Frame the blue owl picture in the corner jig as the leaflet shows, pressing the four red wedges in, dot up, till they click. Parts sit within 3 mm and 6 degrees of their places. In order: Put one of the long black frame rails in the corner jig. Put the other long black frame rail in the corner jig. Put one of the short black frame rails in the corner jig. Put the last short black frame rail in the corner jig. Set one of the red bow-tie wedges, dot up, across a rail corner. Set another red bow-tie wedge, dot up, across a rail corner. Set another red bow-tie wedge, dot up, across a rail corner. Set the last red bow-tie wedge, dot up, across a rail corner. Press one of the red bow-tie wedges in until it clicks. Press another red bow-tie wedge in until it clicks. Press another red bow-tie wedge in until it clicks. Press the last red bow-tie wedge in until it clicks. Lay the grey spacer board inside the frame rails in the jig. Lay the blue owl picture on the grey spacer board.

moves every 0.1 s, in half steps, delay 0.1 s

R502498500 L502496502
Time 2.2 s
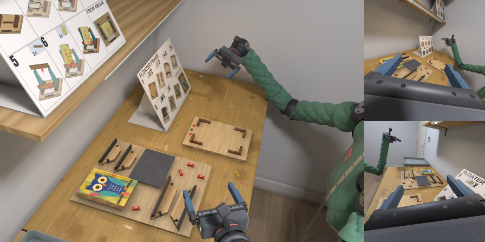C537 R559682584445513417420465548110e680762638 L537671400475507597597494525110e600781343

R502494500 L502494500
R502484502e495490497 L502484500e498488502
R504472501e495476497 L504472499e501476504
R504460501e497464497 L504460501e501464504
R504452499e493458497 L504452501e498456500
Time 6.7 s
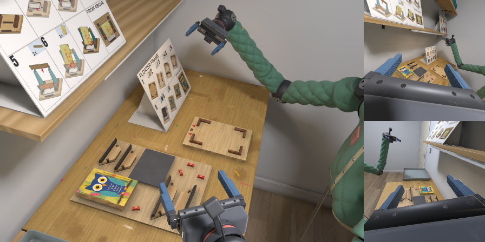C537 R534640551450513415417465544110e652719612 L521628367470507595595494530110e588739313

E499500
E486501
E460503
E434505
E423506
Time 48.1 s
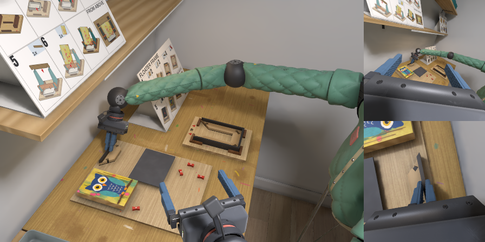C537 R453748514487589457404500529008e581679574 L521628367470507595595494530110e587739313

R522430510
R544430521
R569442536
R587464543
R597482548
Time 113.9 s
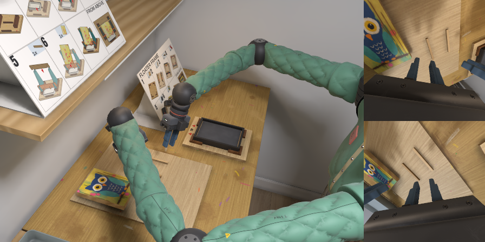C537 R509728504481595474568531566026e610668609 L484728478526595517570470564026e529681358

R394498455498460508500 L436498417508460498500
R403498456499460510500 L441498425508462498500
R415500461498468508500 L445500432506466499500
R424502463499478505500 L450500441504470500500
R432504465498482504500 L456500451503476501500
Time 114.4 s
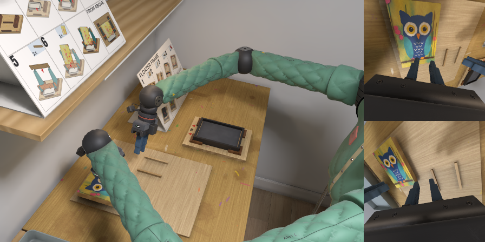C537 R483729493486593467541536584026e592671592 L468729458519593531545464582026e535682341

R435506463498482504500 L459502457504480502500
R441516462498482504500 L459512461504478502500
R450524457499484505500 L462522466504476500500
R467528463499490503500 L480530493503484501500
R483526470 L494530510
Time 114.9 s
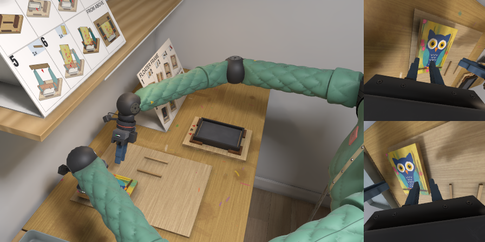C537 R467734482489592463526539588026e580675575 L457733448512592537527461588026e538683335

R496514489 L504516516
hold
R504496502
hold
L503498501
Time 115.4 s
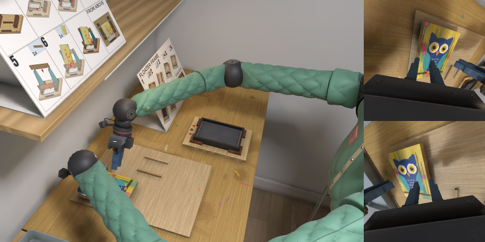C537 R465737479489592463526539589026e578677570 L457736450511592537526461588026e538685336

hold
L503498505
R503496505 L503498505
L503496505
hold
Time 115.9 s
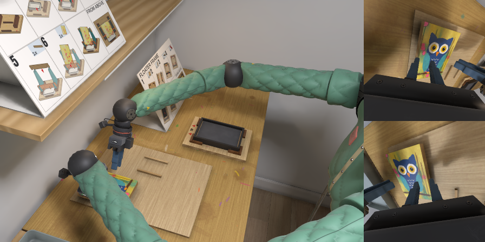C537 R465737479489592463526539589026e578677570 L457737450511592537526461588026e538685336

hold
hold
R499514491 L502512496
R499530482498502501500 L503528494
R500534484 L503534498
R499524494 L505526504
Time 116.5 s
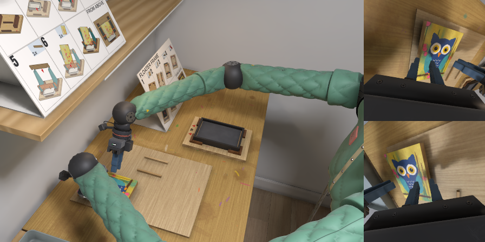C537 R465740477489592462526539588026e577679568 L457740449511592537526461588026e538687336

R501516497 L504516507
R502508496 L503508505
R500502493 L504500507
R499498489 L506498510
R499496489 L506496510
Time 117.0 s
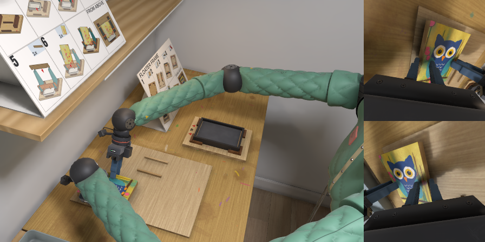C537 R464745476489592462526539588026e577681566 L457745451511592537526461588026e538689337

R500496488 L505498513
R500496488
hold
L507498512
hold
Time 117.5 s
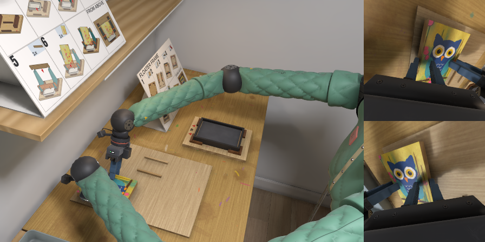C537 R464745475489593464527538589028e576681565 L457745451511593536526462589029e538689338

R501492490 L507494512
R501476490 L508478514
R505456493 L511456515
R516442500 L520442523
R529442511 L533442534
R548448528e517484538 L552450551
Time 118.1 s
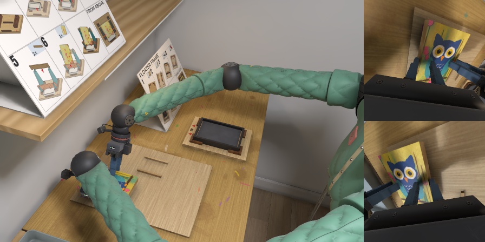C537 R465739476489593464527538589028e576678568 L458739452511593536526463589029e537686337

R562458540 L566458563
R569466548 L576468572
R572474549 L577474571
R572478549 L580480572
R573482548 L578482573
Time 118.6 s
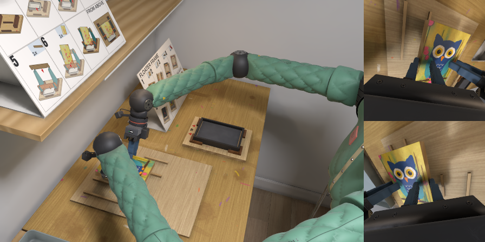C537 R480730488488593464527538589029e587672586 L473730465510593536526463589029e536684338

R575486551 L581484573
R575488551 L581486573
R574490550 L581490573
R574492550 L581492573
R576494553 L582492575
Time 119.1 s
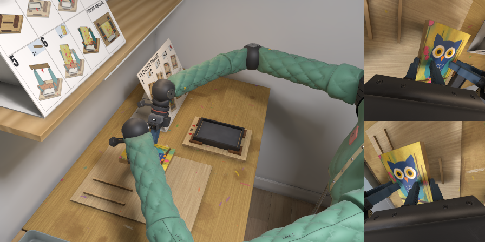C537 R499727504488593464527538589029e604671604 L492727480510593535526463589029e535686344

R574494550496498500507 L579494574506500499507
R575494551 L582494575
R574496550e566498543 L580496572
R575496547496500500500 L580496572
R575498547 L582498571
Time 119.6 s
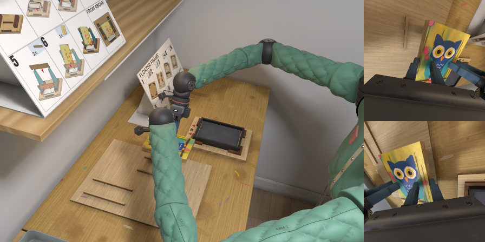C537 R518727520488593464527538589029e624670618 L511726497510593536526463589029e532688354

R576500549 L582498571
R573500548 L580498572
R572500546 L579500570
R572500546 L579502570
R574504545 L581504569
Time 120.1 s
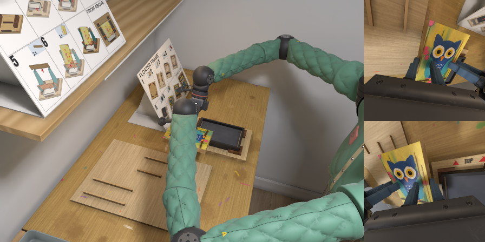C537 R538728537488593464527538589029e647668629 L530727513510593536526463589030e531692368

R573504543e577492523 L578502568e500516572
R566504538 L570502561
R556502533 L564504556
R549506525 L556506549
R545506523 L552504546
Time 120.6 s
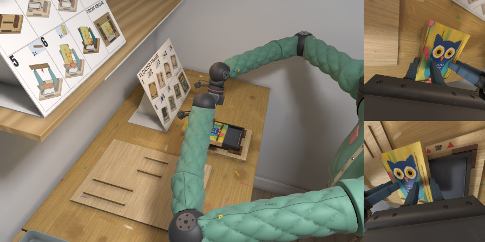C537 R555730551488593464527538589029e669665636 L548729527510593536526463589030e530694383

R543506519 L548506544
R543506519 L548508544
R539506517 L546508540
R532506512 L539504535
R519504501 L526502525
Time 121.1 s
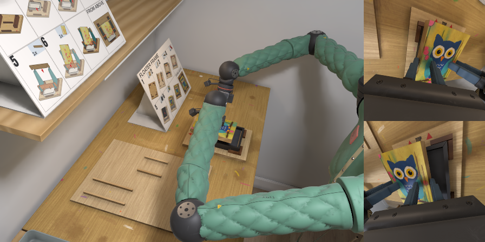C537 R566732560489593464527538589029e683663638 L559732537510593535526463589030e531697394

R507500492
hold
R500496484
hold
R504496486 L510496510
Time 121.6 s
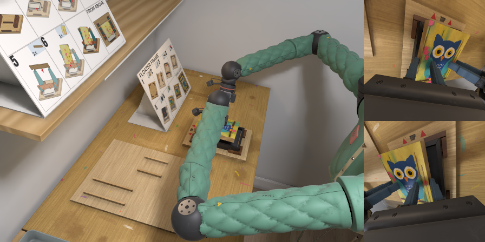C537 R569733562489593464527537589029e687663638 L561733539511593536526463589030e532698396

R511500491496496500500 L521498516506498499500
R520504495 L529504518506496499500
R520508495496496500500 L529508518
R517512493 L523512517
R509516488 L514516513
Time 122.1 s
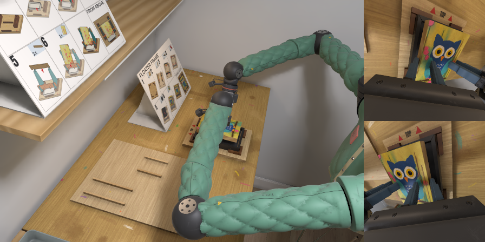C537 R572735564490593464526537589029e690663638 L565734540510593536525462589030e532699398

R503518485 L508518509
R500516484 L505516509
R500516484 L505514509
R500512484 L505512509
R500508484 L505508509
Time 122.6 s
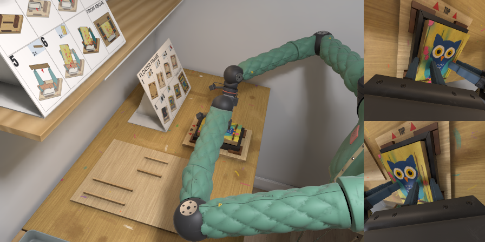C537 R573740565490593465526537589029e690664638 L566739541510593536525463589030e534702399

R500504484 L507504508
R500502484 L507500508
L505498509
hold
hold
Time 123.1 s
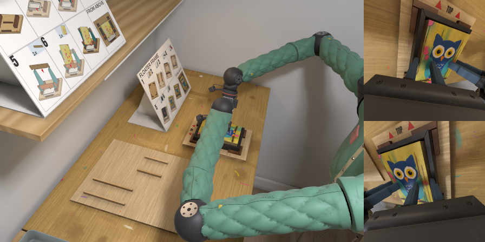C537 R573742565490593465526537589029e690664638 L566741541510593536525463589030e534703398

R502498487 L505496504
R502496492 L503496501
R504496495 L502496499
R503496498 L502494496
R504496500 L501494495
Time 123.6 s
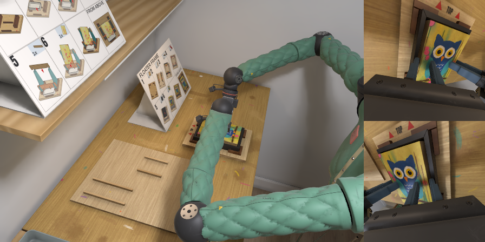C537 R573742565490592463525538589027e691664638 L566741540510592538525461589027e534704397

R504496502500500500510 L500496493
hold
hold
R503498501500500500490 L501496497
hold
